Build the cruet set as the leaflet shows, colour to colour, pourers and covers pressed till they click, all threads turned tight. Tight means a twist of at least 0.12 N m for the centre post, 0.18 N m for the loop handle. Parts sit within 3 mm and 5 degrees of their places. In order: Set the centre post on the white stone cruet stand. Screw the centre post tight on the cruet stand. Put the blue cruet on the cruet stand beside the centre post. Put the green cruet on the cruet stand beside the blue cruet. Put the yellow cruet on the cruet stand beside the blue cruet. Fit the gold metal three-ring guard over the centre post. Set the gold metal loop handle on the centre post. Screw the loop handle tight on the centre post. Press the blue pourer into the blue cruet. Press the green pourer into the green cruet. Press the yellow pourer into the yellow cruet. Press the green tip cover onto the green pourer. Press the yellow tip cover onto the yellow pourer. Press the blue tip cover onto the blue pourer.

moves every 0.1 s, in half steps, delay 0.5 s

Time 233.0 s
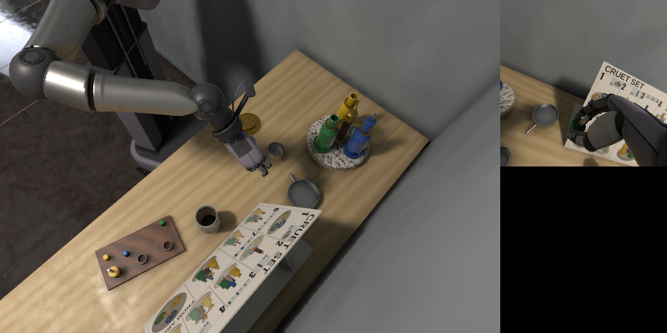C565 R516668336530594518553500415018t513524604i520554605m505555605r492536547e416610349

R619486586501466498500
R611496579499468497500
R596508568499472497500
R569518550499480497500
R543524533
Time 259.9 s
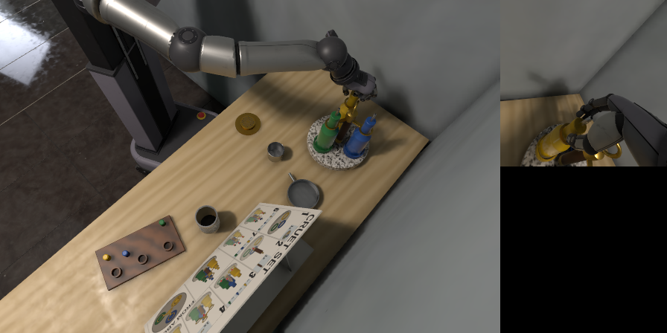C565 R573673383506598519598498480033t512517604i520562605m506562605r492535550e473628377

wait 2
R498482499
R495464496
R495442492
R489428489
R471424485498506499500
R448432480498512499500
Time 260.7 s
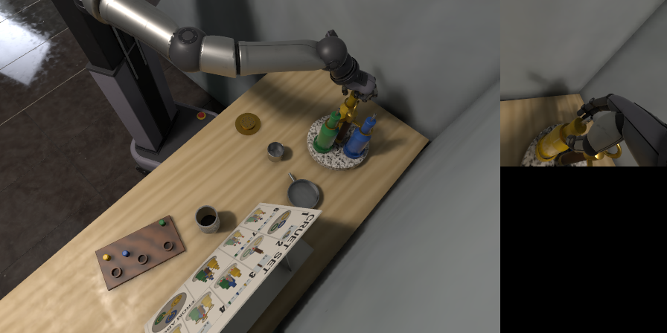C565 R573673383506598519598498480034t512516604i520562605m506563605r492534555e473627377

R416452473498520499500e422480419
R389474466498524499500e400490409
R373496463496526500500e384498411
R365512462496526500500t501501500i500499500m500499500e380502420
R362526463496526500500e378506432
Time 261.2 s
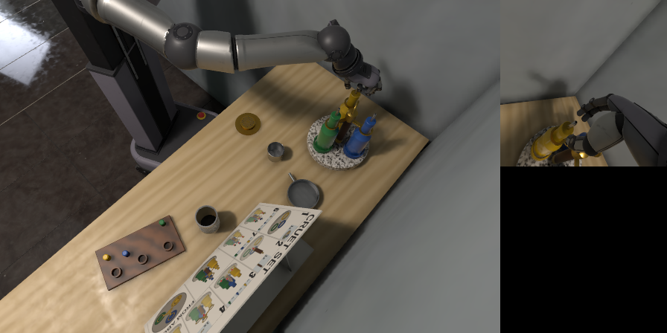C565 R571661381506598518598498479034t512516604i520562605m506563605r492534555e469621372

R362534465497528501500e376508442
R360540462497528501500e376508455
R361542460497528501500e375510468
R363544456497528503500e374512476
R366544453495528502500
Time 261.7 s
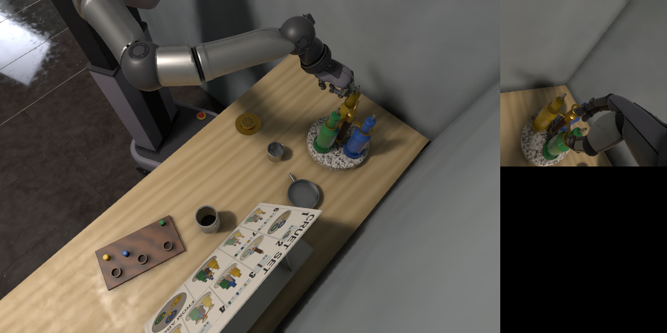C565 R549658373510599514593496463033t512516604i520562605m506562605r492534555e447620355

R368544448495528502500
R372544443495528502500
R374544437497528503500
R378542432497528503500
R379544429497528503500
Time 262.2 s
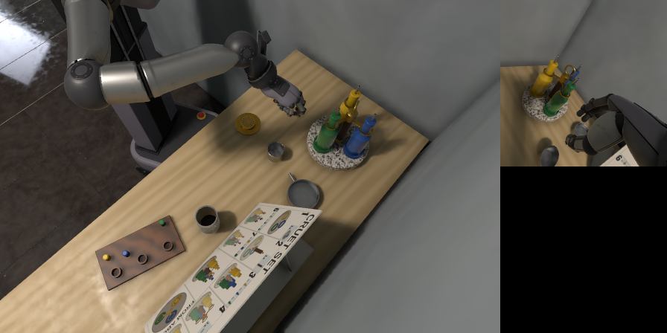C565 R522666365512599510584495446032t513517604i520561605m506562605r492534555e422623348

R381544425497528503500
R385544420497528503500t500501500
R389544415495528502500
R392542412495528502500
R395544409495528502500e438484534
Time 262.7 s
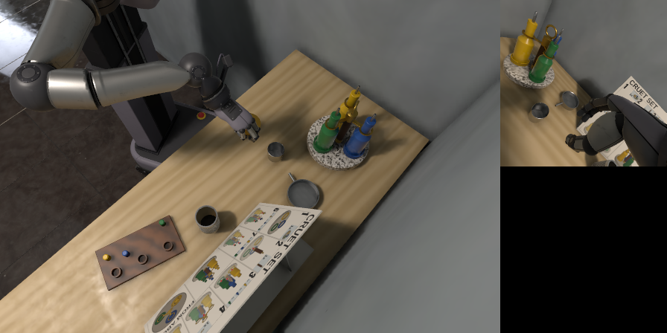C565 R497675352512599505572494431032t513517604i520561605m506562605r492534555e398622350

R396544407497530503500m500499500
R397546405497530503500
R399550406497530503500
R402554409497528503500
R413558418497526503500i500499500
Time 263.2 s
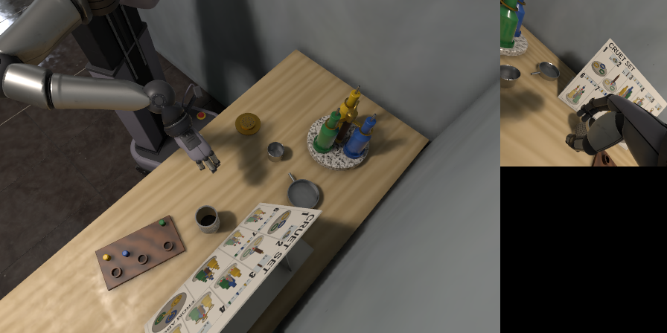C565 R474684336511599500558493419032t513517604i520561605m506562605r492534555e381620357

R426558429497522503500
R449554449497516503500
R470544467
R485528484
R496514494
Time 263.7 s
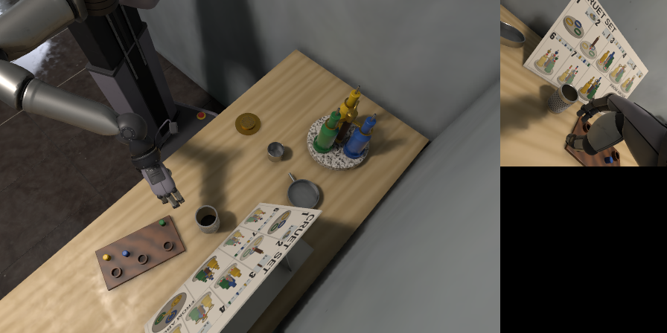C565 R453694317509599496540492409031t513517604i520561605m506561605r492534555e375619361

hold
hold
R501500503500502500500
hold
hold
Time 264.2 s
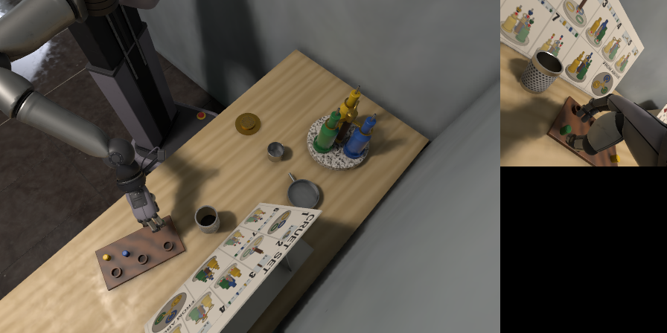C565 R445703308507600494532492406031t513517604i520561605m506561605r492534555e377620360

R502498501
R502500501
R503508499t500505500i499497500m500498500
R504520500t500503500i500497500m500497500
R504528500i500498500m500498500
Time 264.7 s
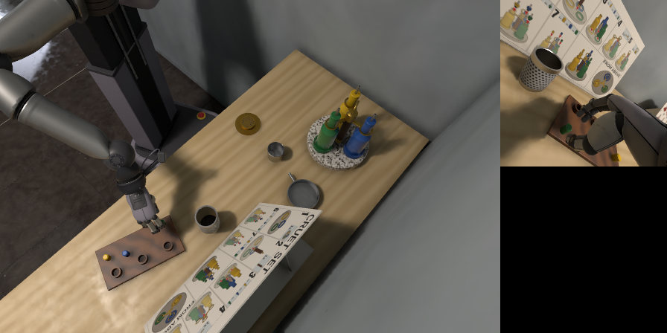C565 R445704308507600494532492406031t513517604i520561605m506561605r492534555e377620360

R505532498t500507499i500496499m500496499r500500499
R504530500t500501500i500499500m500499500r500500501
R504524500t500505499i500497499m500497499r500500499
R504516501t499500500i500500501m500499500r500500501
Rt500505499i500497500m500497500r500500499
Rt500500501i500501500m500500501r500500501
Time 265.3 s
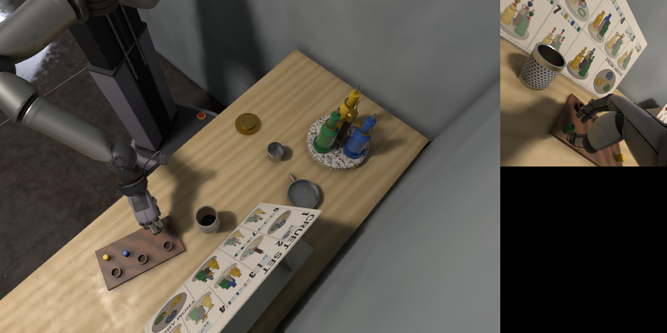C565 R445708307508600494532492405024t513521604i520557605m506558605r492534555e379621359

Rt501505499i499497499m500497499r500500499
Rt500501501i500496500m500496500r500500501
Rt500502500i500497500
Rt499501501i500497501m500497501
Rt499503500i500496500m500496500
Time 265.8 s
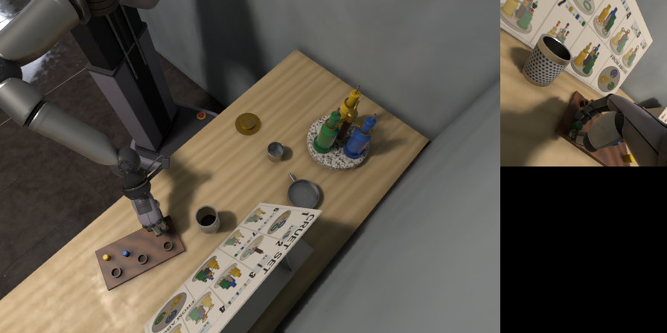C565 R446711307508600494532492406017t513526604i520555605m506555605r492534555e381622357

Ri500496500m500495500
Rt500499500i500494500m499500500
Rt501504499i500499499m500498499
Rt501510497i499497499m500496498r500500498
Rt502514496i499497498m500494498
Rt501511497m499496498r500500497
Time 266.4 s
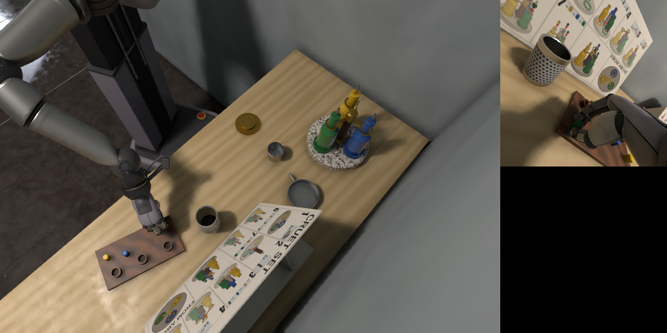C565 R446711307508600494532492406010t513528605i520550605m506550605r492534556e381622357

Ri499495498m499495498
Rt500509497r500500498
Rr500500498
hold
Rr500500498
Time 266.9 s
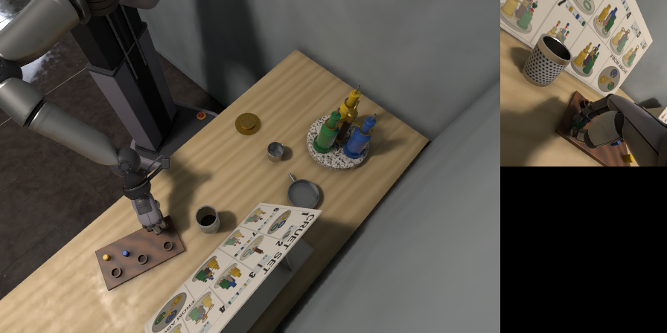C565 R445711307508600494532492406007t513530604i520549605m506550606r492534554e381622357

hold
Ri499496499r500500498
hold
Rr500501498
hold
R502500501
hold
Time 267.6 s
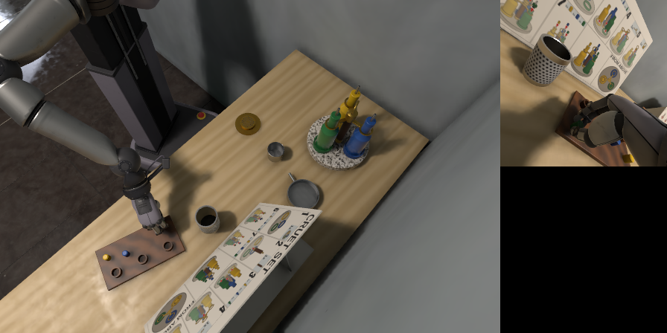C565 R446711307508600494532492406007t513530604i520549605m505550605r492534550e381622357

R504500501t499509497r500501499
hold
hold
Ri499495498m500494497
Rt500510497
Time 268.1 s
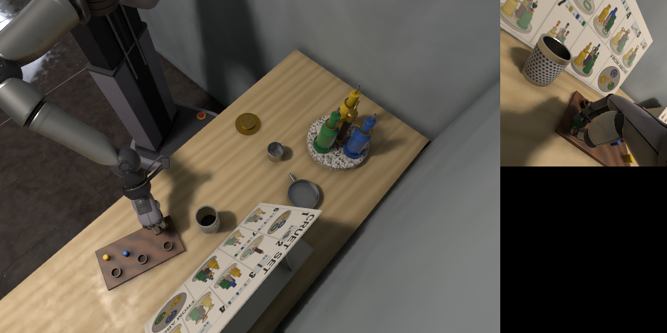C565 R446711307508600494532492406007t513530604i520549605m505550605r492535548e381623357

hold
R502490501t500511496
R501476503
R509452505500498500500i499495498
R523428513500494500500t500512496
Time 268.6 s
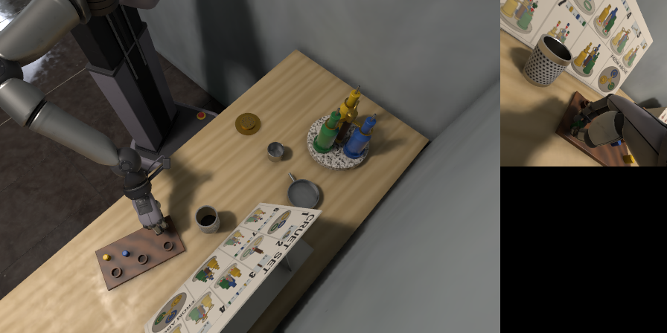C565 R446711307508600494532492406007t512530604i520549605m505549605r492536547e382623357

R546412526500490500500
R571406540500486500500i499494498m500494497
R594412551500484500500
R608420558500484500500
R618432562500484500500
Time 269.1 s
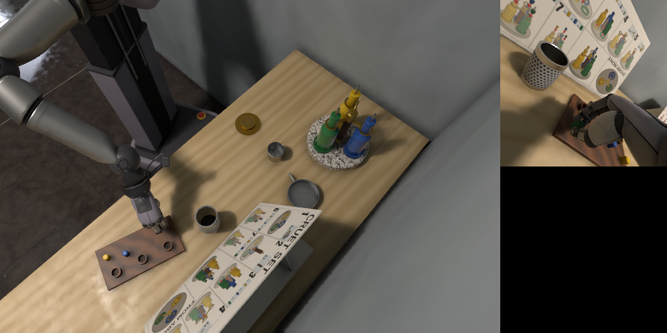C565 R447705307508600494532492406006t512530604i520549605m505549605r492536547e379621359

R621440565500484500500
R625444566500484500500
R626448569500482500500
R628448568500482500500
R628450570500482500500
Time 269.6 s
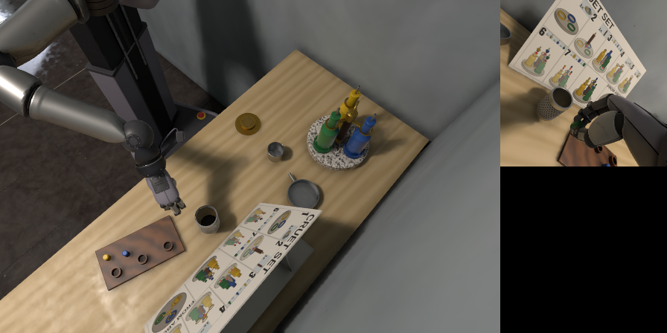C565 R465689316508599495542492409006t512530604i520548605m505549605r492536547e382621357

R628448568500484500500
R626450569500484500500
R626448569498484499500
R626448569498484499500
R626450569500484500500e620494505
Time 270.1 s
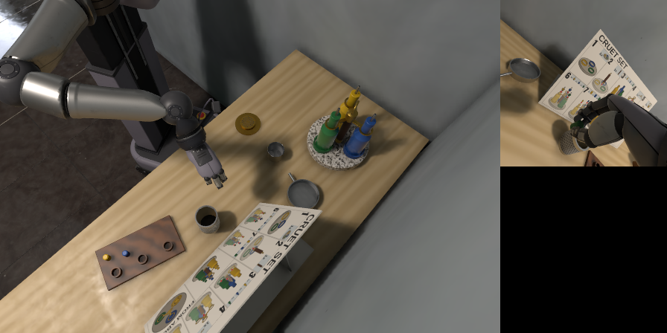C565 R490678329509600496552492415006t512530604i520548605m505549605r492536547e399623350

R628448570500484500500e622492512
R628450570500484500500e622494523
R628450570499484497500
R627454572499482497500
R627456572499482497500t501513495m500494498
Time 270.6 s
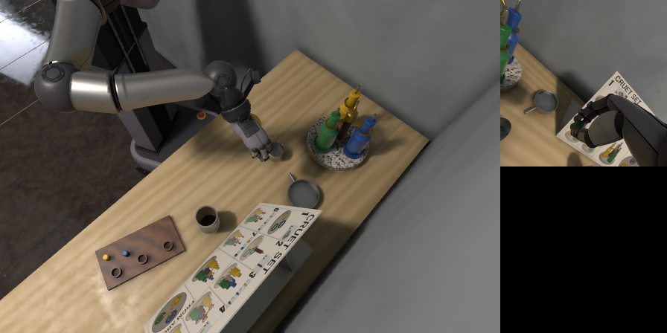C565 R515669342509600496561491421006t512530604i520548605m505549605r492536547e422622348

R622464568500484500500
R613476562500486500500
R592492552500488500500
R565508537
R536514524
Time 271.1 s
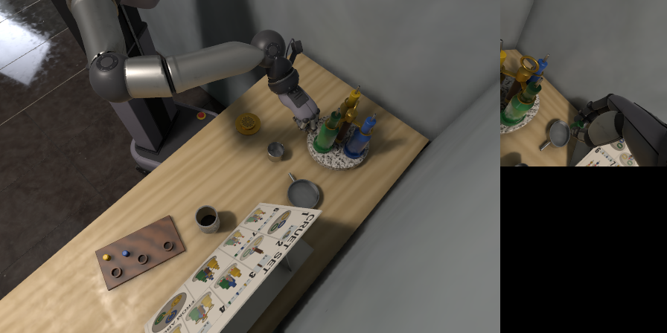C565 R541659355510600498570491429006t512530604i520548605m505549605r492536547e446620354

R517512513
hold
hold
hold
hold
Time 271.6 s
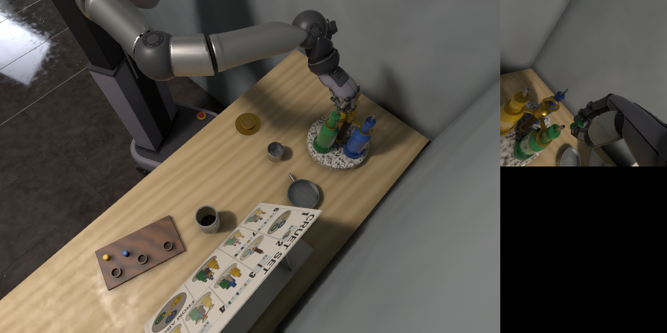C565 R558658364509600499575492434006t512531604i520549605m505549605r492536547e462618365

hold
hold
R497498503
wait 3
R494502511496500500500
R492508516493500502500
R492514516493500502500
R496518511495500502500
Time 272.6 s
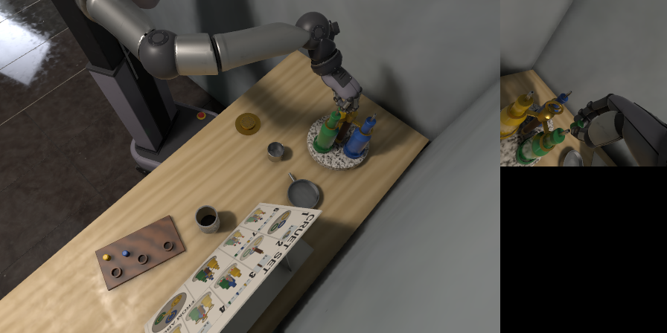C565 R559659365510600498575492434006t512531604i520549605m505549605r492536547e462619365

hold
R499508504
hold
hold
hold
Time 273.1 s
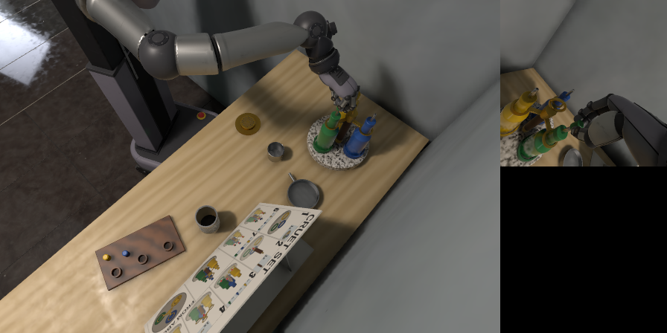C565 R558661367509600495575490434006t512531604i520549605m505549605r492536547e462619365

R499504504t501514495i499492497m500492496e499512497
R499510502t502520492i498489496m500489495
R499516502t502521491m499489494
R500516500i497489495m499488494
R501516503
R502518501
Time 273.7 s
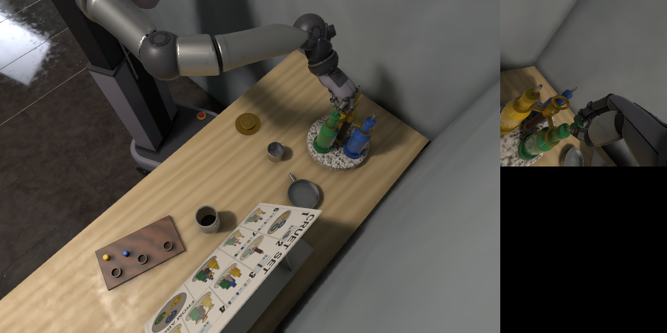C565 R558663367508600495575490434006t512531604i520549605m505549605r492536547e463620365

R502524501
R503526499
hold
hold
R500512500
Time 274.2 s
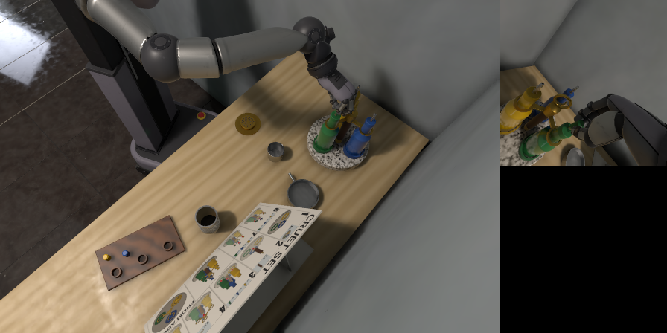C565 R558664367509599495575490435005t513531604i519549605m505549605r492536547e463622365

R497502501
R497492503
R497484503
R497484503
hold
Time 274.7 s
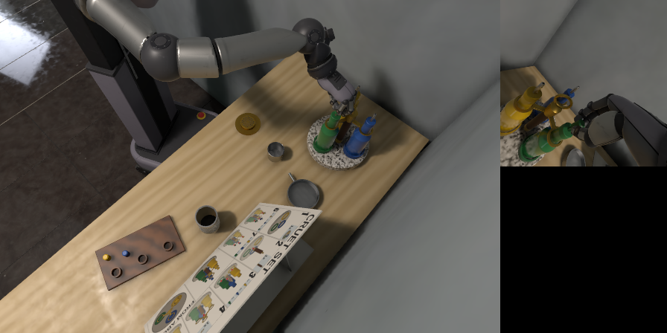C565 R558665367510599494575489435005t512531604i519548605m505549605r492536547e463622366

R498488506
hold
hold
R499496504
hold
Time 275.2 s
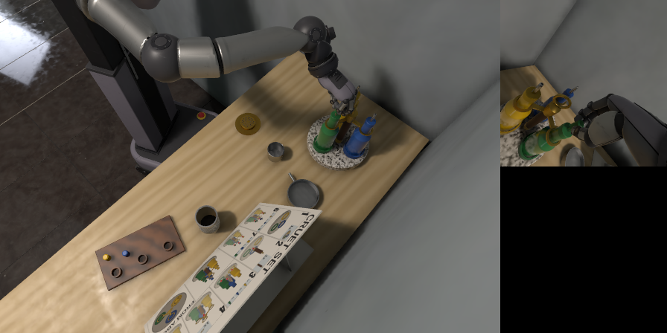C565 R558664366508600495575490434005t512531604i519549605m505549605r492536547e463621365

R499502504
R499508504t501516494i499491497m500492496
Rt500506498i500497499m500497499
R499504504t500499500i500501500m500501500
Rt500498500i499502500m500502500
Rt500497500i499503500m500503500
Rt500497500i500503500m500503500
